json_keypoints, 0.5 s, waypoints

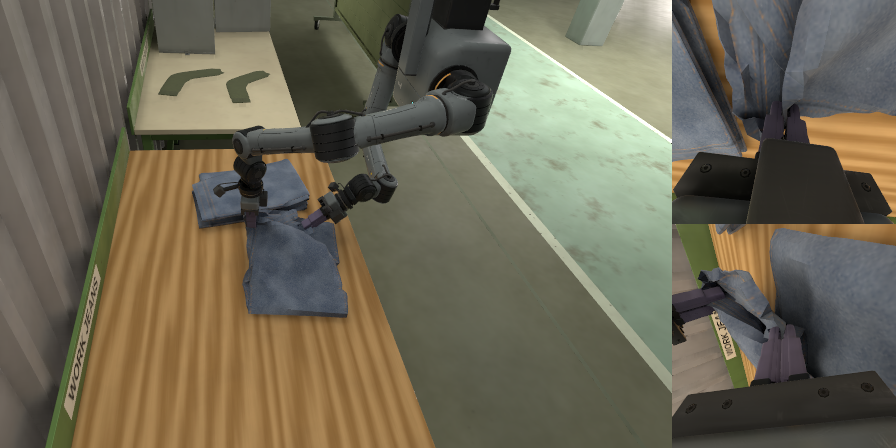R 364 98 879, 81 12 -57, -55 -20 -81, 4. L 534 103 904, -3 -9 -100, 15 98 -9, 7. Base. Camera 592 1172 1810, -22 -74 -64, -97 19 12
{"right": {"points": [266.7, 83.0, 947.7, 370.2, 100.4, 888.3, 357.3, 95.6, 869.1]}, "left": {"points": [537.4, 113.5, 1023.2, 536.0, 116.1, 902.5, 532.0, 89.3, 905.0]}, "base": [0.0, 0.0, 0.000]}

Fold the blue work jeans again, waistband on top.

{"right": {"points": [256.1, 97.1, 940.1, 354.7, 105.2, 871.0, 338.3, 103.4, 851.9]}, "left": {"points": [541.7, 106.0, 998.4, 542.6, 107.8, 877.7, 539.0, 81.9, 880.1]}}
